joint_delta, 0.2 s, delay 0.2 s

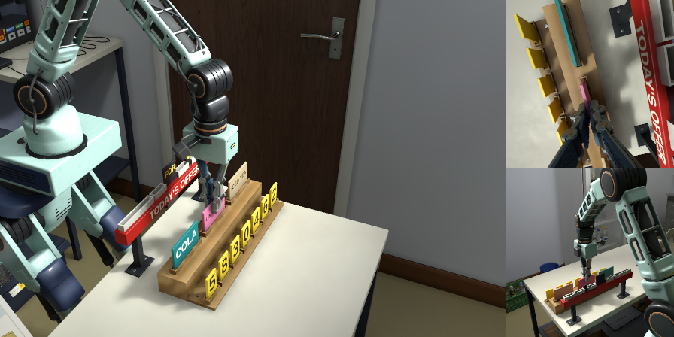R joints -9 24 -21 103 10 55 74, 503 -60 107, 0 0 -100, -100 0 0, 4. Torso joints 331. Camera 933 -853 783, -33 77 -55, 92 40 1

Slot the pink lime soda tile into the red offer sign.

R499453487454478590507496
